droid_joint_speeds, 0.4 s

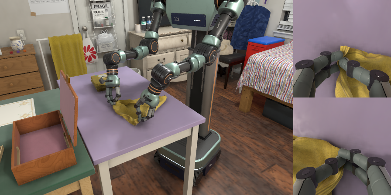R joints 27 -7 69 11 -77 88, 634 -113 33, 31 30 -90, 11 -95 -28, 0, tips 0 -2 141, 12 2 143, -12 6 145. L joints 35 -6 58 14 -76 99, 656 103 41, 26 -34 -90, 7 -93 37, 0, tips 0 3 141, 12 -6 144, -12 -8 145. Torso joints 745. Base. Camera 1228 676 563, -65 -60 -46, -67 74 -3

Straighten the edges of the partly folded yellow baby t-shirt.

[0.00, 0.00, 0.00, 0.00, 0.00, 0.00, 1.00, 0.000, 0.000, 0.000, 0.000, 0.000, 0.000, 0.000, 0.000, 0.000, 0.07, -0.17, -0.08, -0.38, -0.04, 0.10, 1.00, 0.000, 0.000, 0.000, 0.000, 0.000, 0.000, 0.000, 0.000, 0.000, 0.000, 0.000, 0.000, 0.000]
